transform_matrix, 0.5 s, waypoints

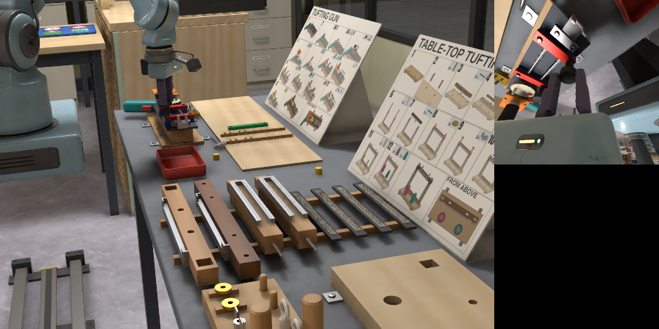R 378 107 863, 0 0 -100, -56 -83 0, 25. Base. Camera 177 -1373 1218, 24 91 -33, 96 -27 -4
matrix: 0.832 -0.555 0.005 0.378 -0.555 -0.832 -0.001 0.107 0.004 -0.002 -1.000 0.863; gripper: 0.025
base: 0.000 0.000 0.000

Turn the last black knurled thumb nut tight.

matrix: 0.998 -0.056 0.005 0.383 -0.056 -0.998 0.001 0.103 0.005 -0.001 -1.000 0.861; gripper: 0.040
